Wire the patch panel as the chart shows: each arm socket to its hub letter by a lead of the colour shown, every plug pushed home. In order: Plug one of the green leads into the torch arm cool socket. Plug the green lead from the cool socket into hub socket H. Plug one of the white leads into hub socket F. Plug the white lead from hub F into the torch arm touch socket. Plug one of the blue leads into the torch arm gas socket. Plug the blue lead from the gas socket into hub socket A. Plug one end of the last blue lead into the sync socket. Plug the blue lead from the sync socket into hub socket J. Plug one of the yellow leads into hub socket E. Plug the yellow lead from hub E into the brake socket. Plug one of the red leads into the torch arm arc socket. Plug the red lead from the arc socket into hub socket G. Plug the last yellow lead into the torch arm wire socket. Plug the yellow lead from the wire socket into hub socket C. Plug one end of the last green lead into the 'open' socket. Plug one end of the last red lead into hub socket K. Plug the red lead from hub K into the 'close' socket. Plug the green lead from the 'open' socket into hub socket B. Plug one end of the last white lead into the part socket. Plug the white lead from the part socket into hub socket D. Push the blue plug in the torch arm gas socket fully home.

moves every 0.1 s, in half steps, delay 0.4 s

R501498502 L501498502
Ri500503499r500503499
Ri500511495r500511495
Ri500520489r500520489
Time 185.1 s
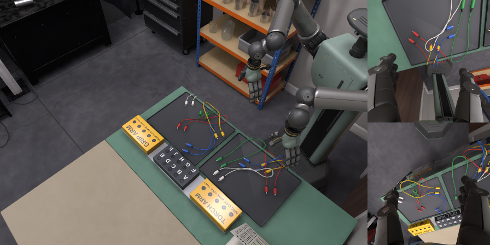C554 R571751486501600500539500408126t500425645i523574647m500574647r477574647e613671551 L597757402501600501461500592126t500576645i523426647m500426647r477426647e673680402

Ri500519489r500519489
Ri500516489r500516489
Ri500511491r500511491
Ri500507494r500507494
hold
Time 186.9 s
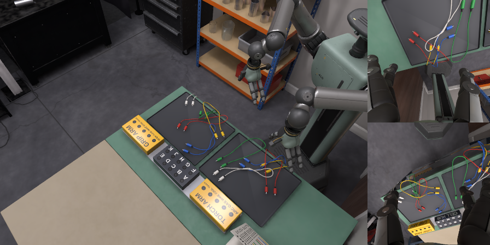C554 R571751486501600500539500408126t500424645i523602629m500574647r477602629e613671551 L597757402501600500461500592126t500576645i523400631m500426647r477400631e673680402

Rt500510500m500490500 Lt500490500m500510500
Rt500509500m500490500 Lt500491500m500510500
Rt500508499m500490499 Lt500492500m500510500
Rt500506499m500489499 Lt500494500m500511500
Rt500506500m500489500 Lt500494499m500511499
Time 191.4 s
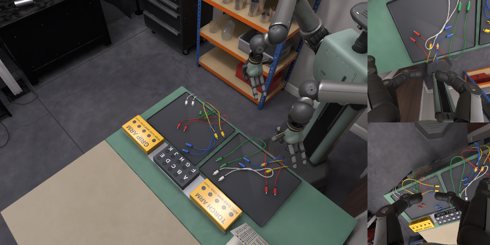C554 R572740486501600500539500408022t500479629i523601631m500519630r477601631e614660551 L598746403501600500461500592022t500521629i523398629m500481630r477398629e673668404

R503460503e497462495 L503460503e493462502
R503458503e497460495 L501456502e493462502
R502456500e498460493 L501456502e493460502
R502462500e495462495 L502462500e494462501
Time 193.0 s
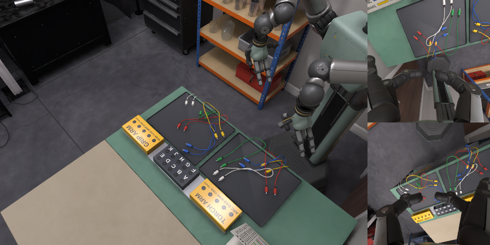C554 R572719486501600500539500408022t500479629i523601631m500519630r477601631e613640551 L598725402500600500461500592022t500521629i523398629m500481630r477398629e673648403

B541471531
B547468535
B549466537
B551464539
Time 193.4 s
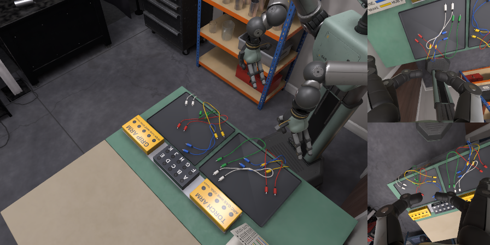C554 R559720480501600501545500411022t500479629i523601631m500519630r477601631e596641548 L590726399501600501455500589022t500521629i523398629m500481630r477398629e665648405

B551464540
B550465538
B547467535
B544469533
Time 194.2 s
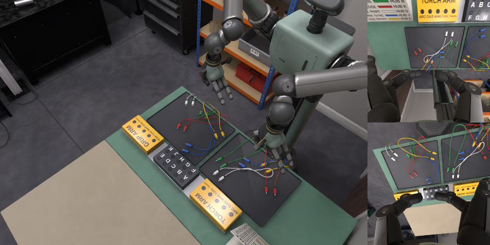C554 R518720455501600501564500423022t500479629i523601631m500519630r477601631e540640529 L567726382501600501436500577022t500521629i523398629m500481630r477398629e640648404

B507494506
hold
hold
hold
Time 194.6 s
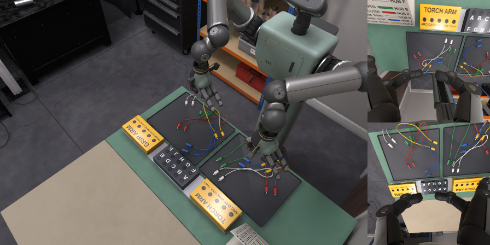C554 R509720447501600501568500427022t500479629i523601631m500519630r477601631e526640522 L562726377501600501432500573022t500521629i523398629m500481630r477398629e634647403

hold
hold
hold
hold
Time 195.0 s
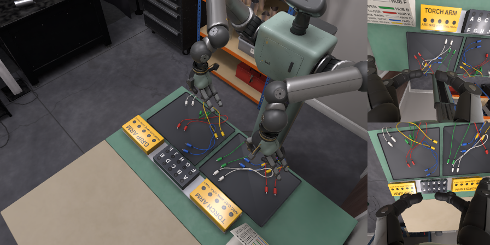C554 R510719447500600500569500427022t500479629i523601631m500519630r477601631e526640522 L563725377500600501432500573022t500521629i523398629m500481630r477398629e634648404

hold
R514528495500502498500
R521564482501502496500
R525592471502502492500
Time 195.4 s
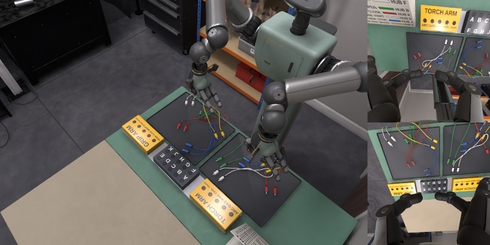C554 R509720446501600501569500427022t500479629i523601631m500519630r477601631e526640522 L562726377501600501432500573022t500521629i523398629m500481630r477398629e633648404

R531602466502504492500
R535608467502504492500e475558449
R538608468502504492500e482560446
R537606468502504492500
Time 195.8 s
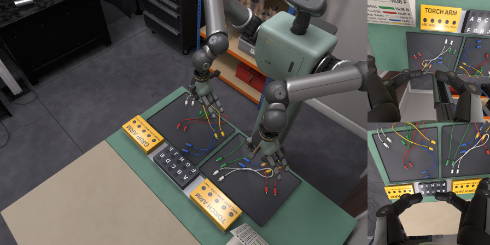C554 R513732443504600502568499426022t500479629i523601631m500519630r477601631e521647517 L562725377500600501432500573022t500521629i523398629m500481630r477398629e633648404

R537608468502502492500
R535606467500502492500
R533608467500504492500 L500500502
R535610467502504492500e508578442
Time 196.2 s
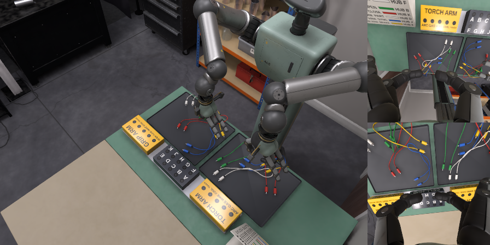C554 R521756435510599504565497424022t500479629i523601631m500519630r477601631e516660505 L562726377500600501432500573022t500521629i523398629m500481630r477398629e633648404

R535604467501504494500e518576443
R532594471501504494500e517574453
R526578477
R518556486499502496500
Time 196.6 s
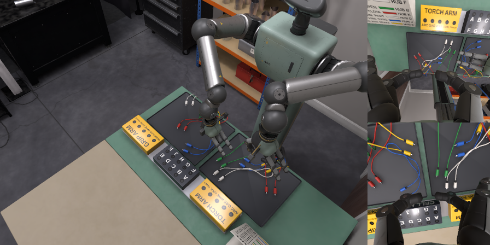C554 R528780427516598506563494422022t500479629i523601631m500519630r477601631e516677493 L562726377500600501432500573022t500521629i523398629m500481630r477398629e633648404

R513538491
R505518497
hold
hold
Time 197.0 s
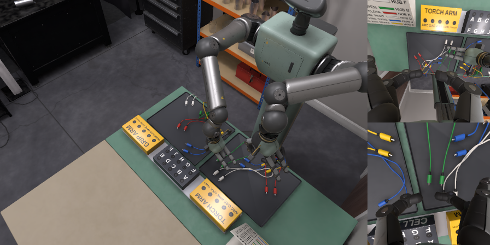C554 R534798421520598507561493421022t500479629i523601631m500519630r477601631e519690485 L562726377500600501432500573022t500521629i523398629m500481630r477398629e633648404

R501496502500500500500
R501498502
hold
hold
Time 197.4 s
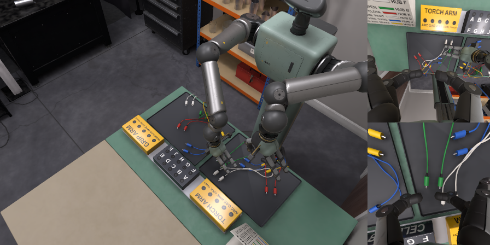C554 R535801420521598507561492421022t500479629i523601631m500519630r477601631e520693484 L562726377500600501432500573022t500521629i523398629m500481630r477398629e633648404

hold
R502512507500498500500
R504528507500494500500
R506540508500492500500
R508546510500492500500
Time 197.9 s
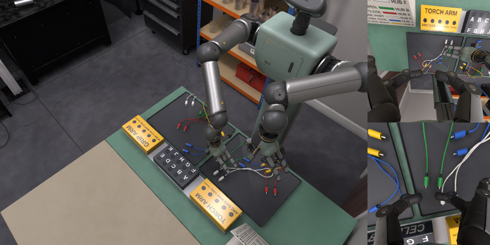C554 R535801420521598507561493421022t500479629i523601631m500519630r477601631e520693484 L562726377500600501432500573022t500521629i523398629m500481630r477398629e633648404

R506546508e504542491
R503542505e502546492
R501534504e508532494
R501526504e508520492
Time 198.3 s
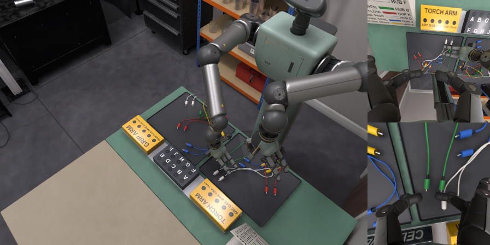C554 R536808421521597508564493423022t500479629i523601631m500519630r477601631e521698482 L562726377500600501432500573022t500521629i523398629m500481630r477398629e633648404

R501522504498498500500t500500501e505518497
Rm500501501e500520500
Rt500500502
Rm500501502
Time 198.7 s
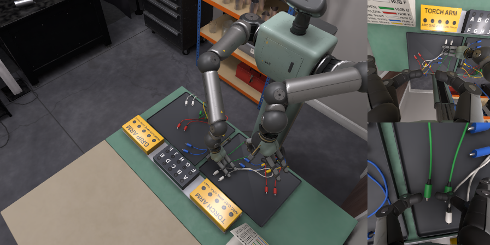C554 R536815421520598509565493424022t500479628i523601631m500518630r477601631e522703481 L562726377500600501432500573022t500521629i523398629m500481630r477398629e633648403

Rt500499503
Rt500502502i500502498m500500502r500502498
R501514504t500505501m500497501
R503508505t500506501m500496501
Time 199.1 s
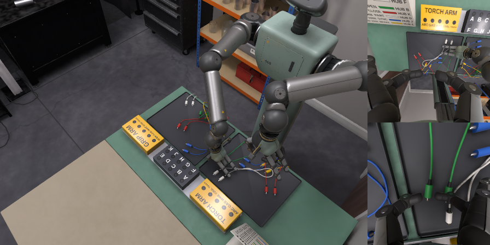C554 R536815422519598508565494424021t500479628i523601631m500518629r477601631e522704481 L563726377500600501432500573022t500521629i523398629m500481630r477398629e633648403

Ri500502498r500502498
R505508503499500498500m500495500
Rt500504500m500495500
Rt500504500m500495500
